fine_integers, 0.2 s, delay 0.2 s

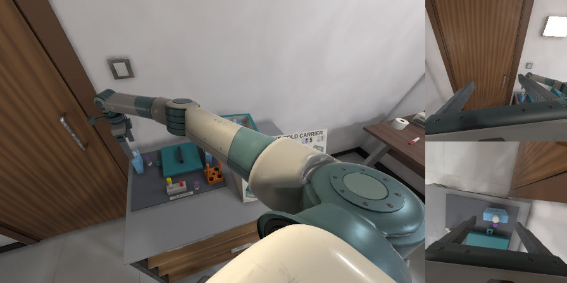R 801 -104 984, 0 0 -100, 94 -35 0, 114. L 436 473 1554, 89 -36 -27, -32 -93 20, 128. Base. Head -40 44. Camera 119 -50 1570, 55 -46 -70, -64 -77 0
80058,-10433,98423,25819,17835,-33,11444,43631,47339,155391,22510,-2000,16314,12800,0,0,0,-6938,7681

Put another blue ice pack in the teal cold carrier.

79983,-10479,94592,25814,17834,-45,11444,43634,47329,155390,22514,-2016,16323,12800,2,7,4,-6936,7681
